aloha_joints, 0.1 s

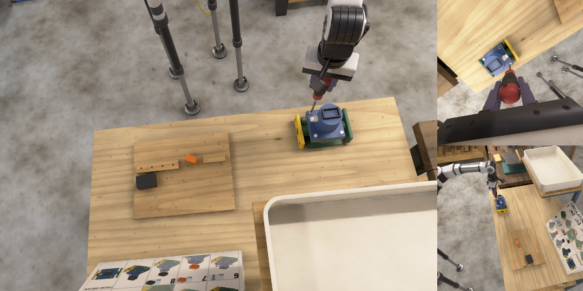R joints -57 105 86 91 75 94 8, 773 102 239, 0 1 -100, -67 -74 -1, 33. Torso joints 672. Base. Camera 1072 -254 995, -34 6 -94, 43 90 -9
[-1.001, 1.838, 1.501, 1.581, 1.315, 1.639, 0.135, 0.30, 0.672, 0.000, 0.000, 0.000]

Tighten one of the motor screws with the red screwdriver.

[-1.007, 1.865, 1.520, 1.583, 1.287, 1.615, -0.397, 0.21, 0.670, 0.000, 0.000, 0.000]
